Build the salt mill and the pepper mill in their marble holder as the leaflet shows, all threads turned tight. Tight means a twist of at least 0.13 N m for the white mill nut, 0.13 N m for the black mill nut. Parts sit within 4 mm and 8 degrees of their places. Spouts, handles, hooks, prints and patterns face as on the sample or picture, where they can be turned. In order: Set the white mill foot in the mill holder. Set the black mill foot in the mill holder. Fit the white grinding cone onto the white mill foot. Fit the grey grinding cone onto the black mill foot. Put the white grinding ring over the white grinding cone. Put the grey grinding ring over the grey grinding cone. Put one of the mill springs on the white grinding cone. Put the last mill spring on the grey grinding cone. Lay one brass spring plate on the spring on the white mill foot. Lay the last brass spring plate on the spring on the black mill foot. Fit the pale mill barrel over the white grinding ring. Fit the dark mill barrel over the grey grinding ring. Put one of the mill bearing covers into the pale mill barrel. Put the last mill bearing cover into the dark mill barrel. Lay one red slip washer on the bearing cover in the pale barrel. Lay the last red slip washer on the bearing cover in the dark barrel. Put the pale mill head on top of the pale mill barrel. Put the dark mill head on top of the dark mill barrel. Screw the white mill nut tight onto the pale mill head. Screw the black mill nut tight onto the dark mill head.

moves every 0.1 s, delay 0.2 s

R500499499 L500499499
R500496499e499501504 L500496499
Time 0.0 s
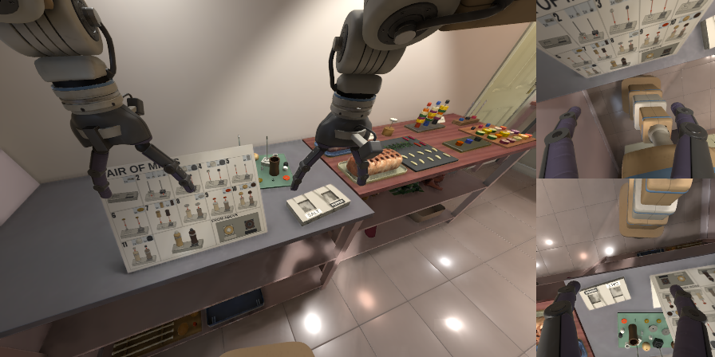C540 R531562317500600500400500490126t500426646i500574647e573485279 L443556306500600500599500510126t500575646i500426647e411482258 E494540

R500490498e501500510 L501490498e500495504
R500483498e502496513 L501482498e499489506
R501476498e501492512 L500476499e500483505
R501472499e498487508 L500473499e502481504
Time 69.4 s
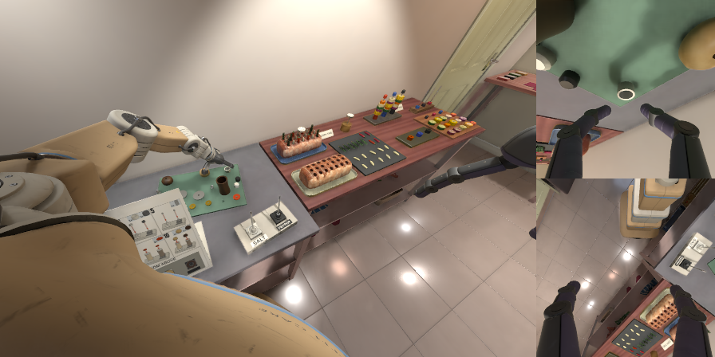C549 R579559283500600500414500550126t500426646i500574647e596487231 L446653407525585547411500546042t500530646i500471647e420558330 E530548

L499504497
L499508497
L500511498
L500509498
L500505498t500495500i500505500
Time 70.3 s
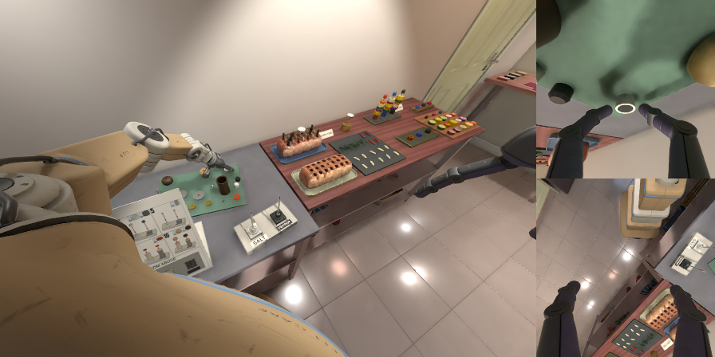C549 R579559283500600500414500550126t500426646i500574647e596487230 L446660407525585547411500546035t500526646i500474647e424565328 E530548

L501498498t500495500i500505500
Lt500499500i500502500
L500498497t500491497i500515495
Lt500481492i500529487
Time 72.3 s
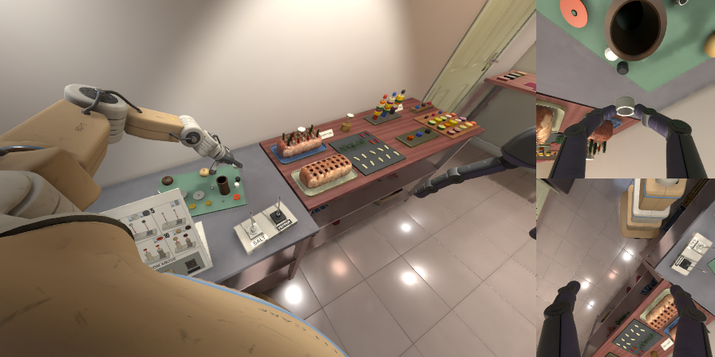C549 R579559283500600500414500550126t500426646i500574647e596488231 L465637390525585547413499548022t500519645i500480646e411544330 E530548

L538478466499502500500
L537479466e520488509
L537479467500502500500
L537479466500502500500
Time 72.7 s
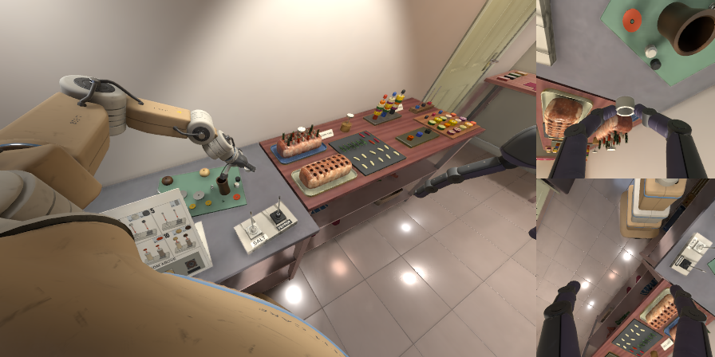C549 R579559283500600500414500550126t500426646i500574647e596488231 L478629378526585546414499550022t500519645i500480646e413541331 E530548

L536479467499502500500
L537479466
L536480466500501500500e542486505
L537479466500502500500
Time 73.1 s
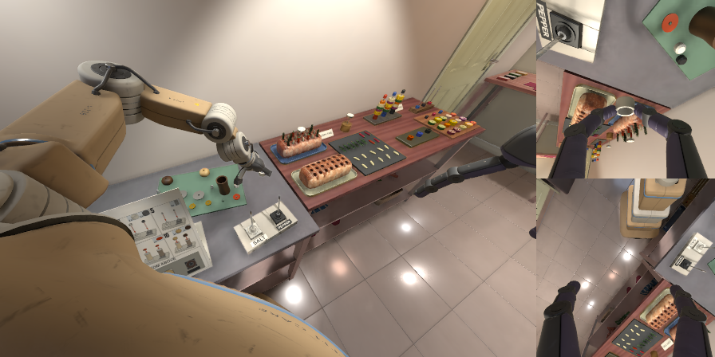C549 R579558283500600500414500550126t500426646i500574647e596487231 L496620362528585545415500553022t500519645i500480646e428535335 E530548

L535481467
L530485471
L525488477500501500500
L517493484
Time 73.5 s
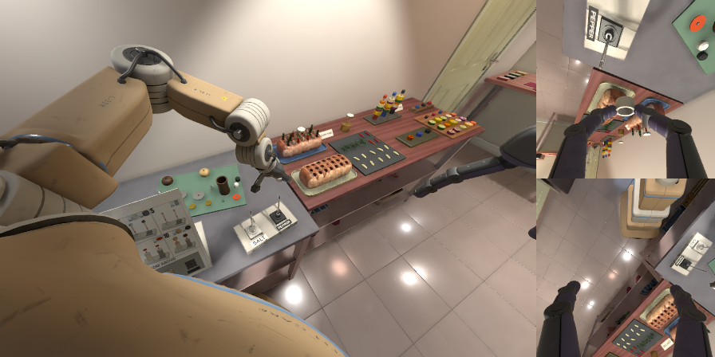C549 R579559283500600500414500550126t500426646i500574647e596487231 L509613350529585545416500554022t500519645i500480646e442530335 E530548

L510497489
hold
hold
hold
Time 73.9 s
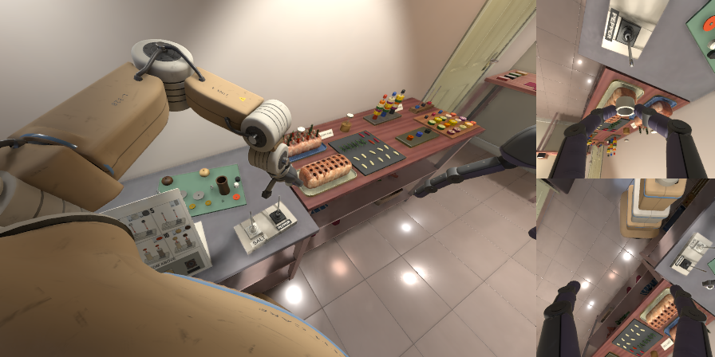C549 R579559283500600500414500550126t500426646i500574647e596487231 L516611344529585545417500555022t500519645i500480646e453528334 E530548

hold
hold
L499500499
hold
L499499499
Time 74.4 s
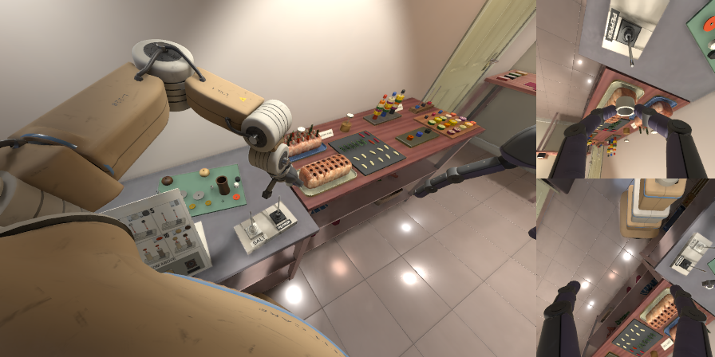C549 R579559283500600500414500550126t500426646i500574647e596487231 L516611344529585544417500555022t500519645i500480646e453529334 E530548

hold
hold
B499500500
B493504498
B483511495
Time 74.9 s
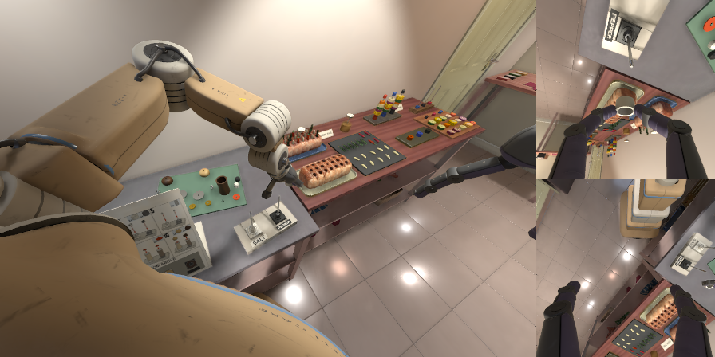C549 R579559283500600500414500550126t500426646i500574647e596487231 L515611344529585544417500555022t500519645i500480646e452529334 E530548

B471518492
B460523490
B453527488
B451529487
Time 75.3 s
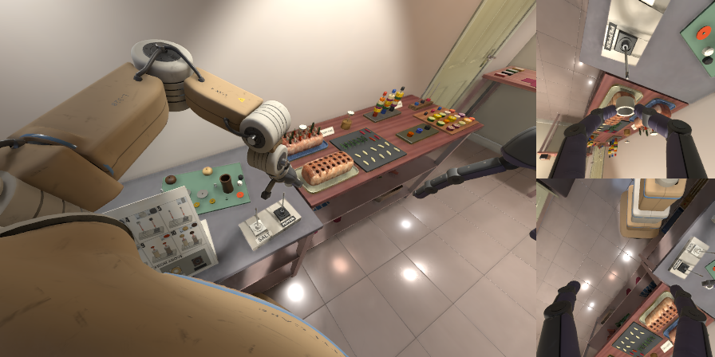C549 R578559282500600500414500550126t500426646i500574647e596487231 L514611343529585544417500555022t500519645i500480646e452528334 E530548

B451529488
B456527489
B463522490
B474516493
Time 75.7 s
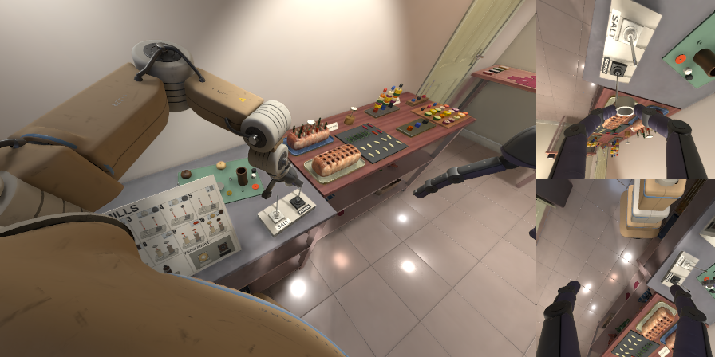C548 R579559283500600500414500550126t500426646i500574647e596488232 L516611345529585545417500555022t500519645i500480646e453529334 E530548

B486509497
hold
hold
hold
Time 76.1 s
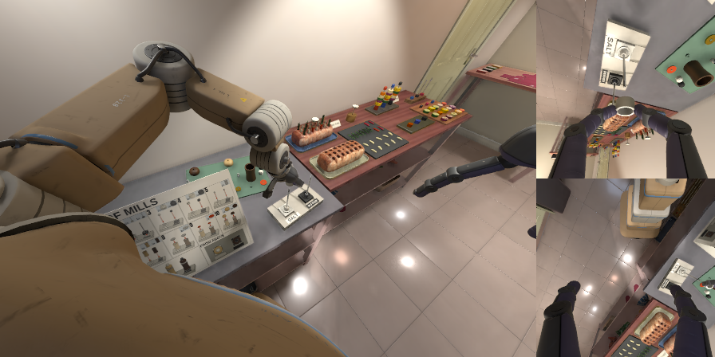C548 R580559283500600500414500550126t500426646i500574647e597488232 L517611345529585544417500555022t500519645i500480646e454529334 E530548

hold
hold
hold
hold
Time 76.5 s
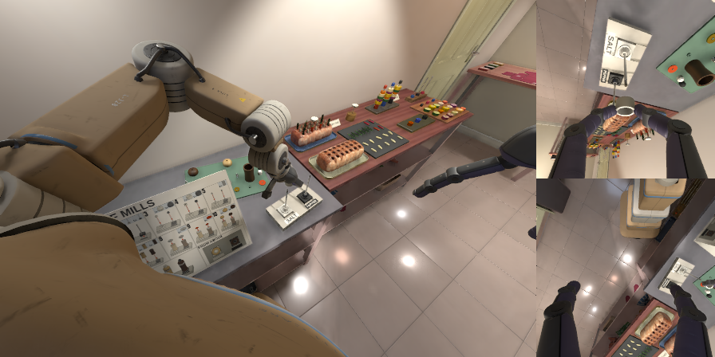C549 R579559283500600500414500550126t500426646i500574647e596487231 L515611344529585544417500555022t500519645i500480646e452529334 E530548

hold
hold
hold
hold
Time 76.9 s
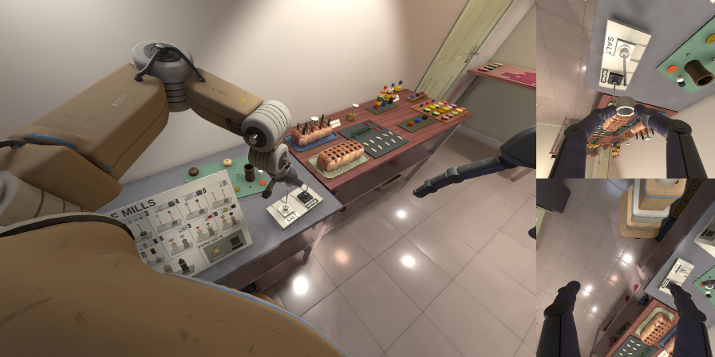C549 R579559283500600500414500550126t500426646i500574647e596488231 L516611344529585544417500555022t500519645i500480646e452529334 E530548

L500500499
L500507500
L500514501
L500512500
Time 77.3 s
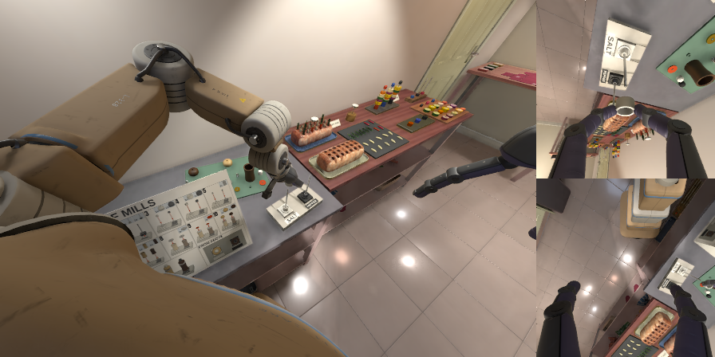C549 R579559283500600500414500550126t500426646i500574647e596488231 L516612345529585544417500555022t500519645i500480646e452529334 E530548

L499507499
L499502498
hold
hold
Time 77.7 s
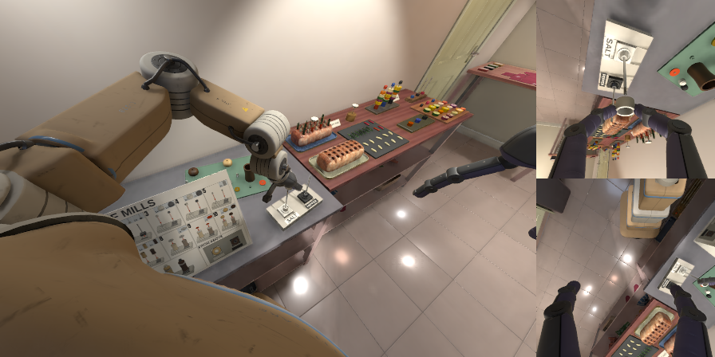C549 R579559283500600500414500550126t500426646i500574647e596487231 L516617345529585544417500555022t500519645i500480646e453533334 E530548

L500499499500499500500
hold
hold
hold
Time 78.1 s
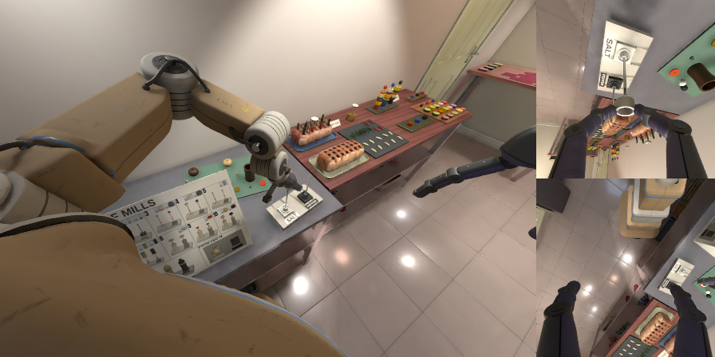C549 R579559283500600500414500550126t500426646i500574647e596487231 L516617345529585545416500554022t500519645i500480646e453533334 E530548

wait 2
L499501498
L498505498500500499500
L498511498
L499517498
L499524498
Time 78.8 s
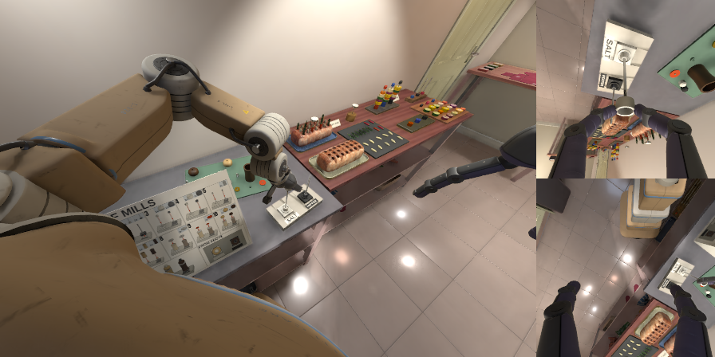C549 R579559283500600500414500550126t500426646i500574647e596487231 L515619345529585544416500554022t500519645i500480646e452535334 E530548

L499531498
L499537498e502526497
L500539498e502526497
L500535498e501523497
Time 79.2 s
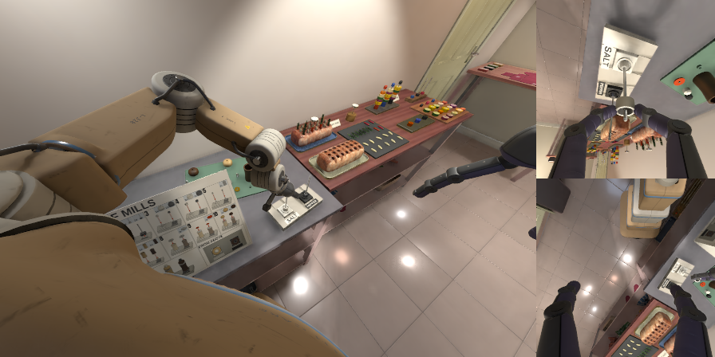C549 R579559283500600500414500550126t500426646i500574647e596488231 L515632345529585544416500554022t500519645i500480646e453545334 E530548

L499529499e502519496
L499522499
L499515498
L500508498
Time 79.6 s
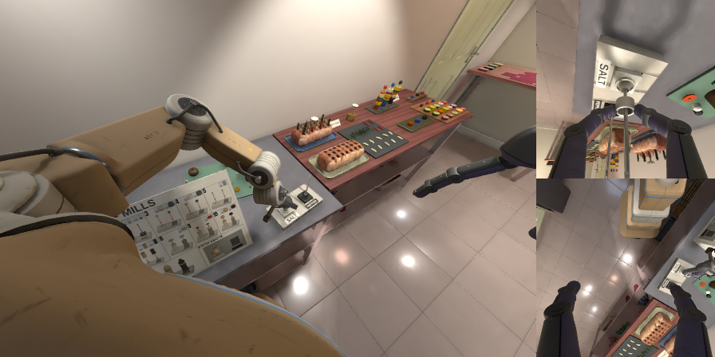C549 R579559283500600500414500550126t500426646i500574647e596487231 L515645345529585545416500554022t500519645i500480646e454552332 E530548

L500504499
L500503499
L500502498500501500500
L499501497500505500500
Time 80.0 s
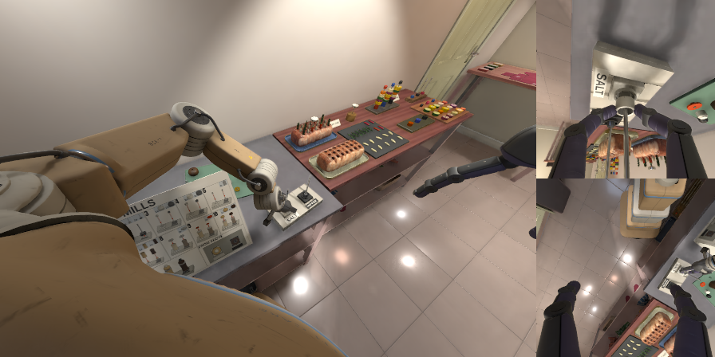C549 R579559283500600500414500550126t500426646i500574647e596487231 L515650345529585545416500554022t500519645i500480646e454555332 E530548

L498500497500508500500
L499499499500502500500
L500499501500493500500
L502499501500489500500
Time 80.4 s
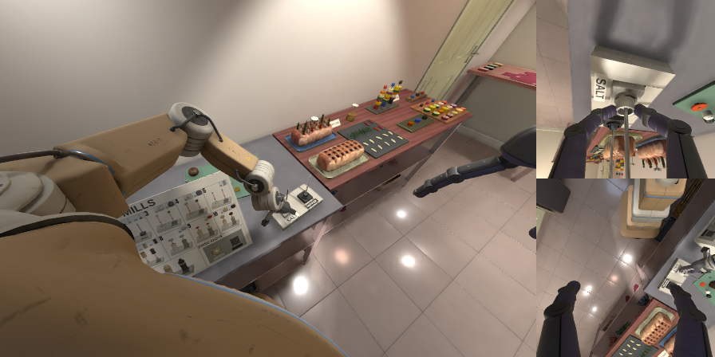C549 R579559283500600500414500550126t500426646i500574647e596487231 L515651344532585542420500560022t500519645i500480646e453555332 E530548

L502499500500490500500
L500499499500498500500
L498499498500506500500
L498499498500506500500
